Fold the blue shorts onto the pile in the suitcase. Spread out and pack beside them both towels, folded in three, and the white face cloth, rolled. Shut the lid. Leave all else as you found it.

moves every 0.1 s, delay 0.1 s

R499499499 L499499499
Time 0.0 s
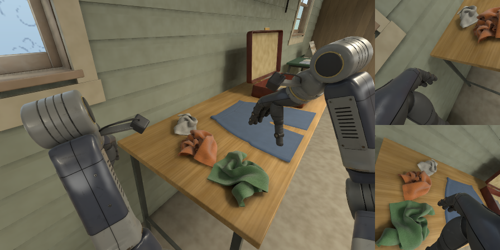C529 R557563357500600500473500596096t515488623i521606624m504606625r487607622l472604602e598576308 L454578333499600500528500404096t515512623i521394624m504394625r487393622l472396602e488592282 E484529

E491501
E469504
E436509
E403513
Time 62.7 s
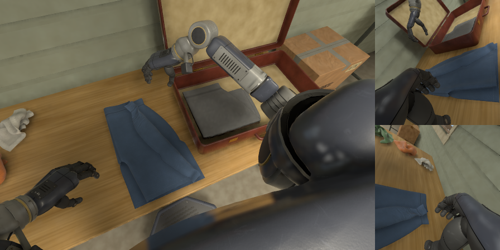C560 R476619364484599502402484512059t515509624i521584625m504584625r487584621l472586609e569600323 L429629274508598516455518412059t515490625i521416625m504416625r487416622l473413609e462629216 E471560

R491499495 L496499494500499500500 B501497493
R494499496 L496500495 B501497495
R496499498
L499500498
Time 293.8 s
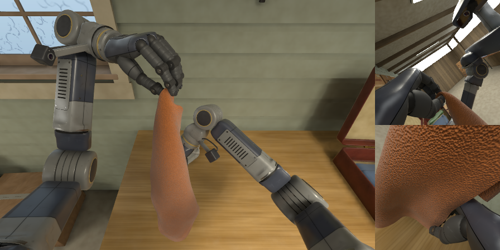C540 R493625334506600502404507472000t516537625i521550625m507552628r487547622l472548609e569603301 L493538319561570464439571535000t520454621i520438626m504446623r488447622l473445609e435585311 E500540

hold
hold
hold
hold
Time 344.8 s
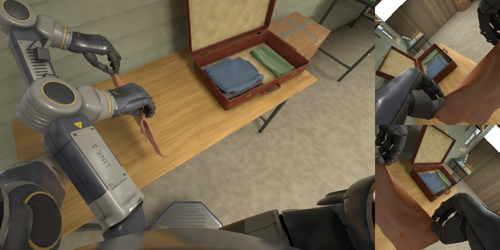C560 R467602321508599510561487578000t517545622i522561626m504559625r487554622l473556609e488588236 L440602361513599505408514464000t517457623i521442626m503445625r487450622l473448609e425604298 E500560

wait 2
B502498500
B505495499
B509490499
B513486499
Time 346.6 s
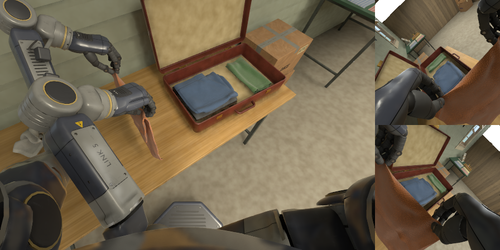C560 R468602321508599510561487578000t517545622i522561626m504559625r487554622l473556609e488588236 L441602361513599505408514464000t517457623i521442626m503445625r487450622l473448609e426604298 E500560

B547448495
L502499499 B548447495
B549446495
B550446495
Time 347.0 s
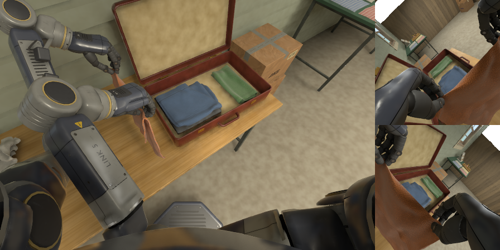C560 R467602321508599510561487578000t517545622i522561626m504559625r487554622l473556609e488588236 L441602361513599505408514464000t517457623i521442626m503445625r487450622l473448609e426604298 E500560

B550446495
B549446495
B548447495
B548448495
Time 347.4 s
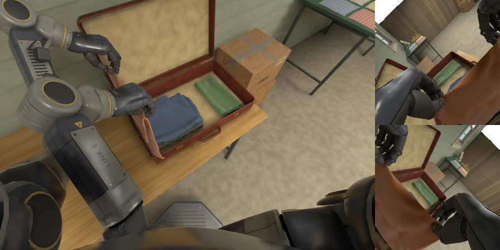C560 R467602321508599510561487578000t517545622i522561626m504559625r487554622l473556609e488588235 L440602361513599505408514464000t517457623i521442626m504445625r487450622l473448609e425604298 E500560

B547449495
B546450495
B544452496
B543454496
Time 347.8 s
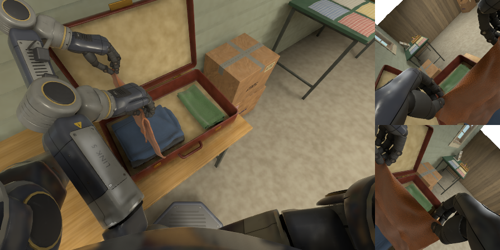C560 R467602321508599510561487578000t517545622i522561626m504559625r487554622l473556609e488588235 L440602361513599505408514464000t517457623i521442626m504445625r487450622l473448609e425604298 E500560

B540456496
B538458496
B535461496
B532465497
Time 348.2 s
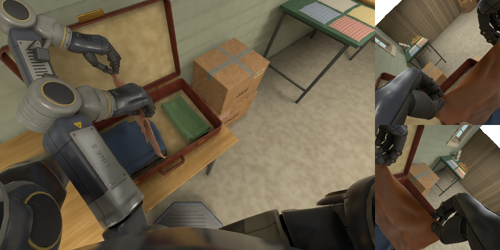C560 R467602321508599510561487578000t517545622i522561626m504559625r487554622l473556609e487588235 L440602361513599505408514464000t517457623i521442626m504445625r487450622l473448609e425604297 E500560

B529469497
B527472497
B523475498
B519479498
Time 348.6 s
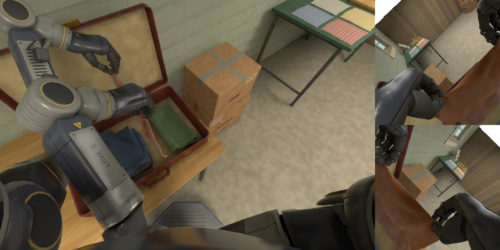C560 R467602321508599510561487578000t517545622i522561626m504559625r487554622l473556609e487588235 L440602361513599505408514464000t517457623i521442626m504445625r487450622l473448609e425604298 E500560

B516483498
B513486499
B508490500
B504495500
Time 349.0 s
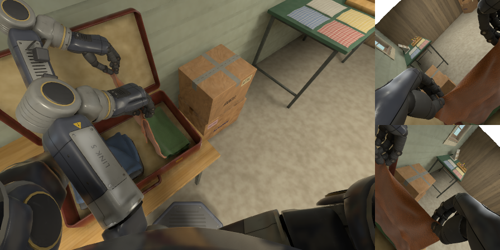C560 R467602321508599510561487578000t517545622i522561626m504559625r487554622l473556609e487588235 L440602361513599505408514464000t517457623i521442626m504445625r487450622l473448609e425604297 E500560

hold
hold
hold
hold
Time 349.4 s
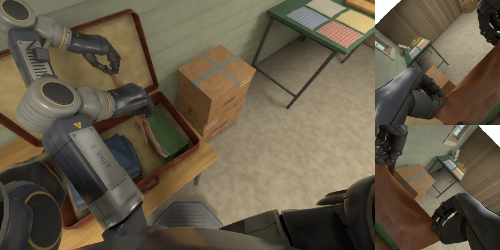C560 R467602321508599510561487578000t517545622i522561626m504559625r487554622l473556609e488588236 L440602361513599505408514464000t517457623i521442626m504445625r487450622l473448609e425604298 E500560

hold
hold
hold
hold
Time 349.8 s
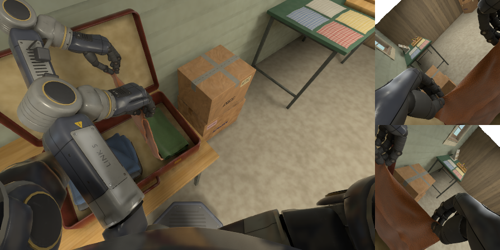C560 R467602321508599510561487578000t517545622i522561626m504559625r487554622l473556609e488588236 L441602361513599505408514464000t517457623i521442626m504445625r487450622l473448609e425604298 E500560

hold
hold
L502499499
hold
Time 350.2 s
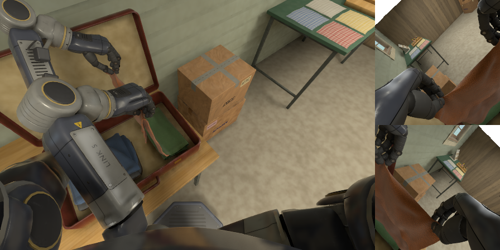C560 R467602321508599510561487578000t517545622i522561626m504559625r487554622l473556609e488588236 L440602361513599505408514464000t517457623i521442626m504445625r487450622l473448609e425604298 E500560

hold
E506502
E523506
E542511
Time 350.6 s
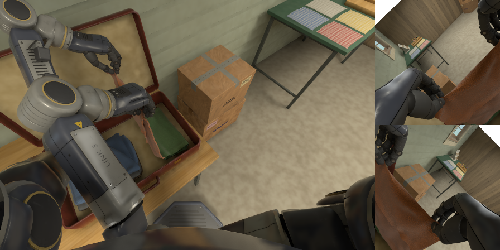C560 R468602321508599510562487578000t517545622i522561626m504559625r487554622l473556609e488588236 L441602361513599505408514464000t517457623i521442626m504445625r487450622l473448609e426604298 E500560

E547512
E534508
hold
hold
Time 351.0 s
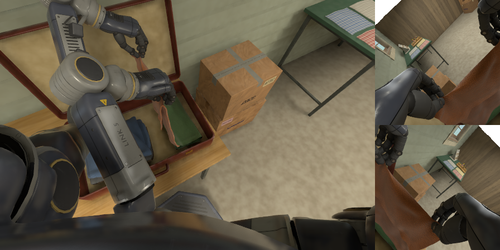C563 R483601326510599509574487566000t517545622i522561626m504559625r487554622l473556609e488588239 L464601371514599503403514480000t517457623i521442626m504445625r487450622l473448609e438603311 E510563

hold
hold
hold
hold
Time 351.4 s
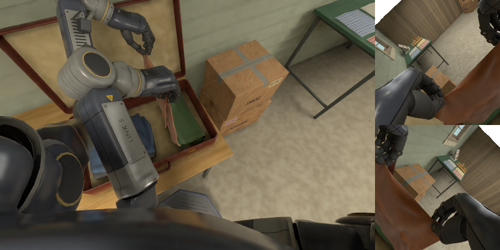C563 R485601327510599508575487565000t517545622i522561626m504559625r487554622l473556609e488588239 L467601371514599502403514483000t517457623i521442626m504445625r487450622l473448609e439603313 E511563

hold
hold
hold
hold
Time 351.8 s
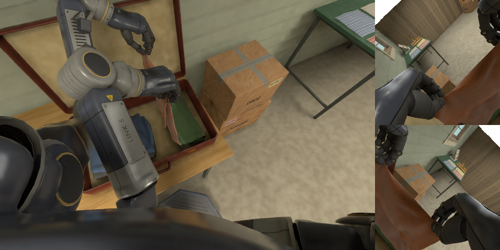C563 R485601327510599508575487565000t517545622i522561626m504559625r487554622l473556609e488588239 L467601371514599502403514483000t517457623i521442626m504445625r487450622l473448609e440603313 E511563

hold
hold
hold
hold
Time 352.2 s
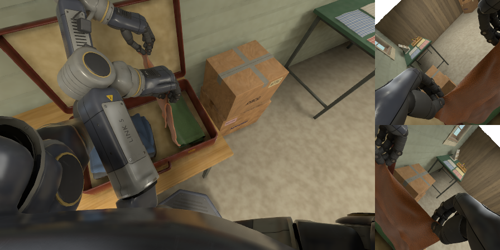C563 R485601327510599508575487565000t517545622i522561626m504559625r487554622l473556609e488588239 L467601371514599502403514483000t517457623i521442626m504445625r487450622l473448609e440603313 E511563

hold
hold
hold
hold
